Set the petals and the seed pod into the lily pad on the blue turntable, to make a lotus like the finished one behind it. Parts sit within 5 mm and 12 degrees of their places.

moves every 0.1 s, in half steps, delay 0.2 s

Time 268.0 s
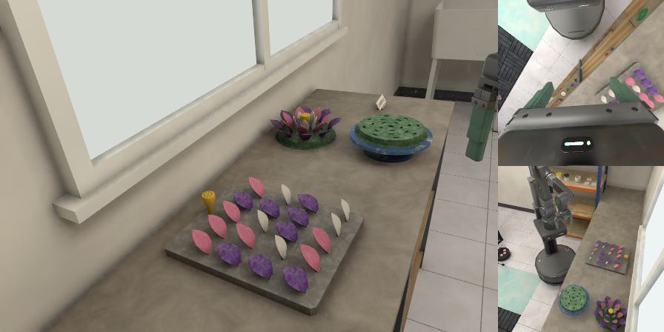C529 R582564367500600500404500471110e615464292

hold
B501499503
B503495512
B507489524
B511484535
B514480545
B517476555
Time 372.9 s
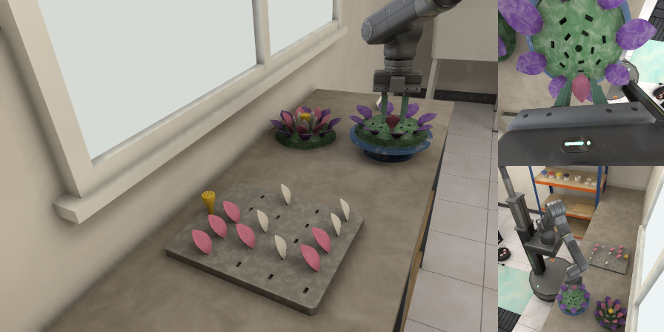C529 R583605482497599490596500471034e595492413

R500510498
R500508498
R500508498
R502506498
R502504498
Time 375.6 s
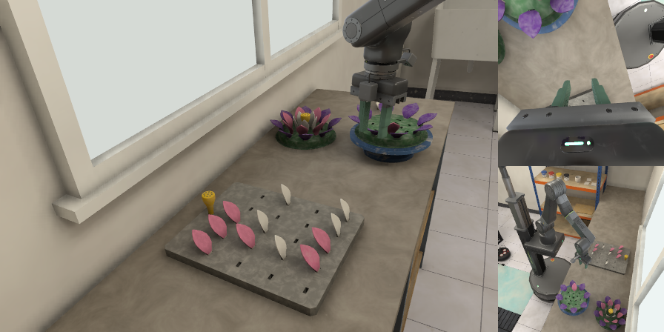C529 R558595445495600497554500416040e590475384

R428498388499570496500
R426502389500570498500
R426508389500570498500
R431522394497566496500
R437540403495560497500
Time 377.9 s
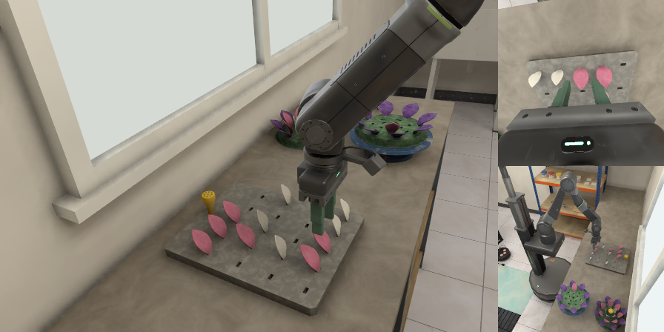C529 R523613393500600500447500415040e567479361

R502542500
R504536499
R504522499
R502510500
R502502500
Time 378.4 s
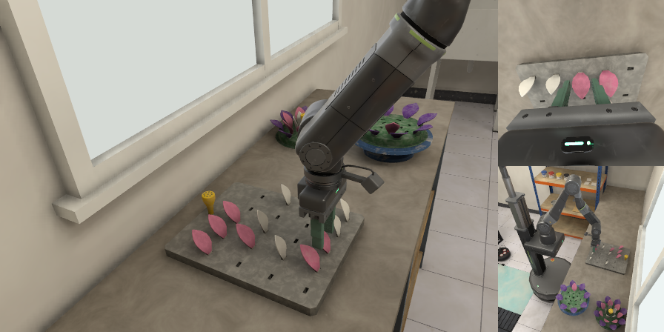C529 R523622393500600500447500415040e560484364

hold
hold
R502498500500500500488
hold
hold
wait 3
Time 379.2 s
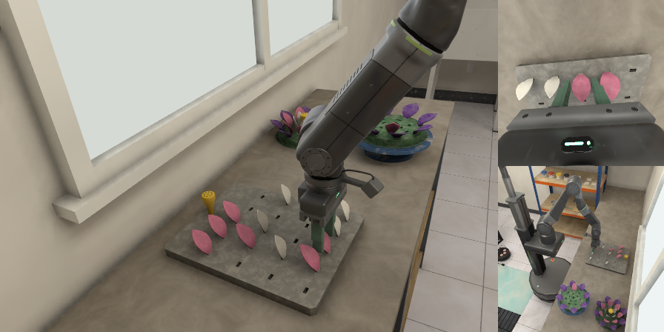C529 R523624393500600500447500415040e559485364

hold
hold
R502490500
R502476500
R502446500
R502414502500498500500
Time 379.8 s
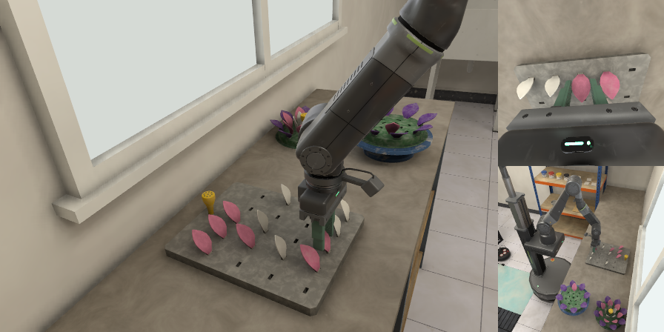C529 R523622393500600500447500415034e559484364

R509392514500494500500
R520384537500486502500
R534400565500478502500
R551430592500472502500
R559462610502468502500
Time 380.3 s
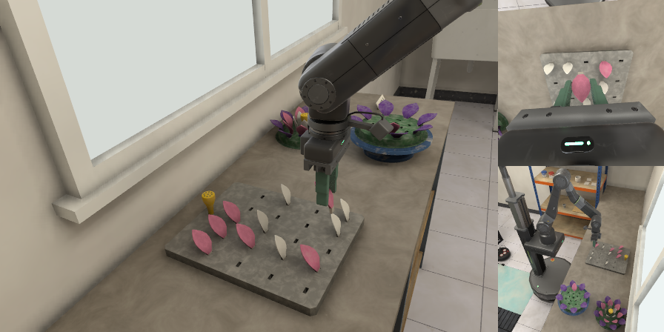C529 R526597398499600500454500411034e577473360

R563484618503466504500
R563496620503466504500
R564502622503466504500
R564502622503466504500
R565502619500466502500
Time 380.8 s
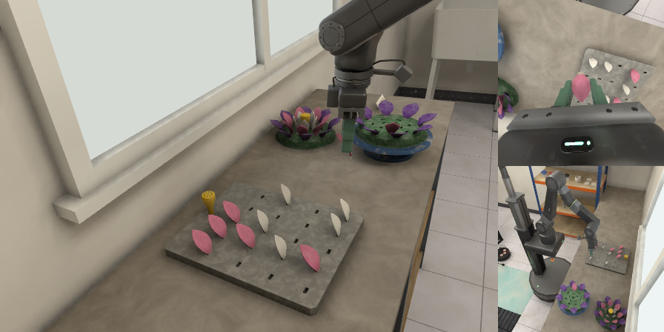C529 R542590428495600500483499402034e587472370

R565502619500468502500
R563502620501468504500
R563500620501466504500
R563500618501466504500
R562506614501470504500
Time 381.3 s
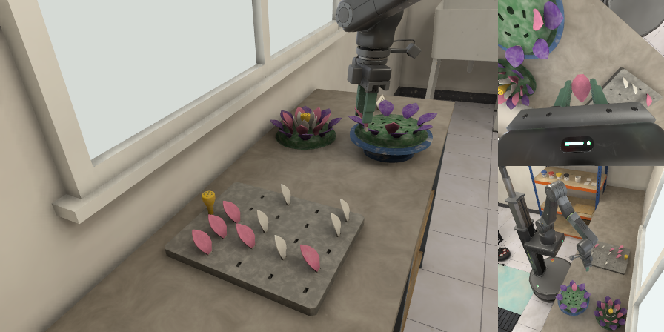C529 R559590461492600498514499401034e590477389

R561516608502474502500
R548534586502482502500
R529554549
R512556520502498500500
R503540504
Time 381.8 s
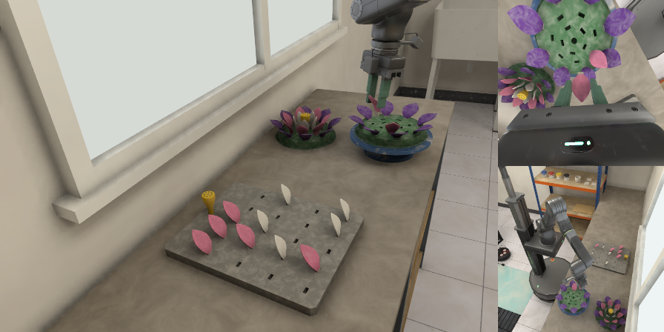C529 R574596489490599496536500407034e593490410

R500522498
R501508496500500500500
hold
hold
hold
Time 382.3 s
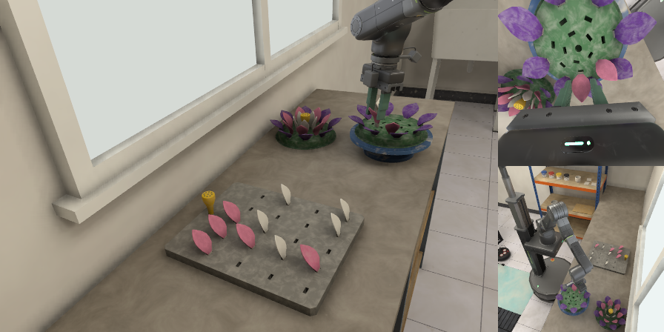C529 R575604490490599496536500407034e592495415

hold
hold
R499498496
hold
R499498496
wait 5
R500500498
R500504498
R500508498
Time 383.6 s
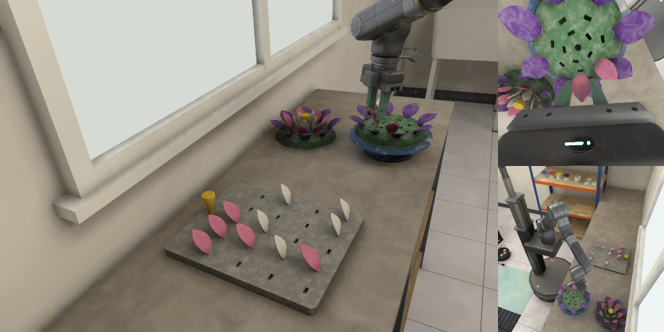C529 R574604490490599496536500407034e592495415

R502508498
R502508498
R502508498
R500510498
R500508498
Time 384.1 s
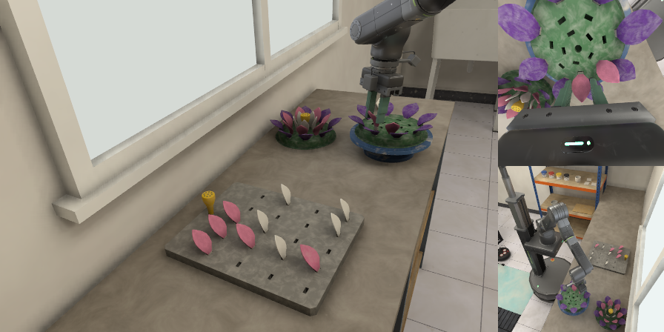C529 R574606490490599496536500407034e592496416

R500506498
R502506498
hold
hold
hold
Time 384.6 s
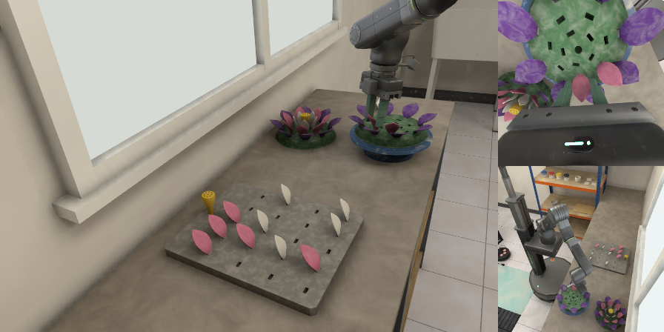C529 R574609490490599496536500407034e592497417

R500498498500500500510
R500498498500500500506
hold
hold
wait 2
R502490498
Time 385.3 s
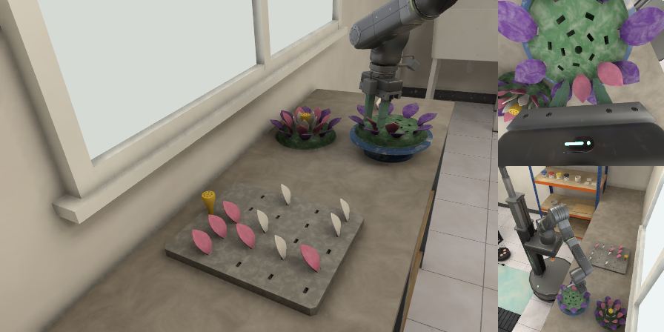C529 R574609490490599496536500407044e591497418

R502476498
R492456489
R472434475500504500500
R444436456502512500500
R416460438502522498500
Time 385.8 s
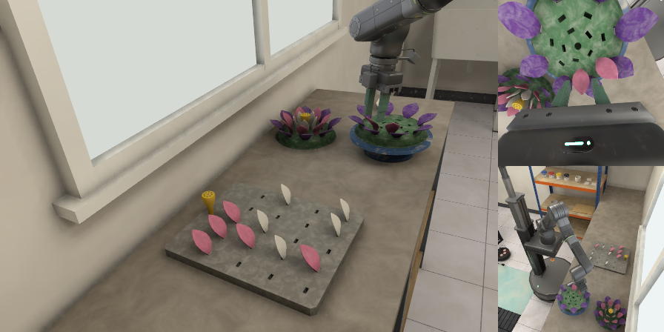C529 R573602489490599496536500407040e592495415

R401484426501530496500
R396494421499534496500
R396498421499536496500
R396498421501536496500
R396498421502534498500
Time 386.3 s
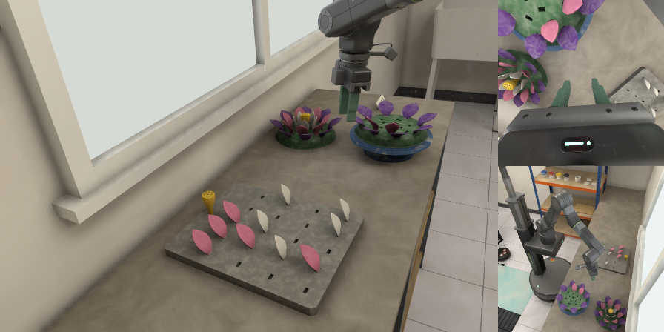C529 R549595472493600499512500401040e584487401

R396498419500534498500
R396500421497536496500
R396500421497536496500
R396498421500536498500
R396496421500536498500
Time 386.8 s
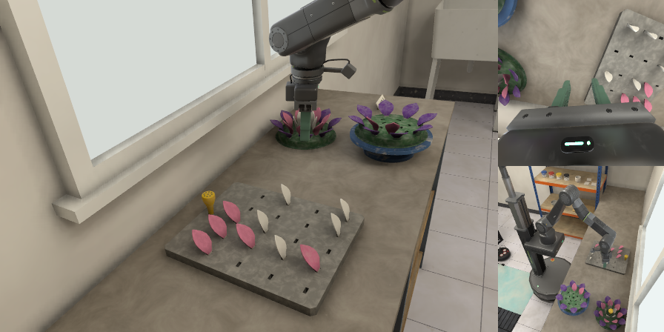C529 R520595451497600501479500402040e571486389

R396502421497534496500
R396508421497530496500
R403522426500522498500
R413540432500512500500
R432556449498506502500
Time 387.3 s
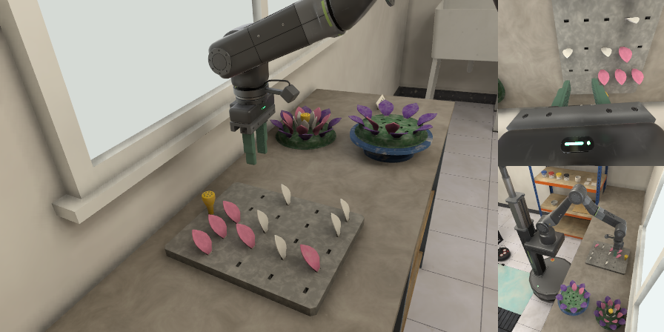C529 R491597430500600500451501413040e556492379

R459564470
R485556487
R497538495
R502520500
hold
